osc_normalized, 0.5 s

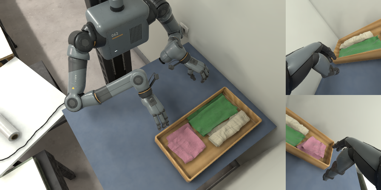R 528 -75 972, 20 1 -98, 98 0 20, 93, tips 17 -8 123, 29 102 125, 6 102 125, -17 101 121. L 450 244 944, 27 17 -95, -79 -53 -31, 29, tips 16 -24 124, 26 -70 125, 6 -70 125, -15 -70 121. Base. Camera 863 -362 1938, -43 26 -87, 54 84 -1

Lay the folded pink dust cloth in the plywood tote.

[-0.340, -0.121, 0.011, 0.012, -0.041, -0.028, -1.00, -0.001, -0.016, -0.006, 0.000, 0.016, -0.004, 0.000, 0.015, 0.003, -0.002, 0.018, 0.001, 0.000, 0.000, 0.000, 0.000, 0.000, 0.000, 0.40, 0.000, 0.000, 0.000, 0.000, 0.000, 0.000, 0.000, 0.000, 0.000, 0.000, 0.000, 0.000, 0.000, 0.000, 0.000]
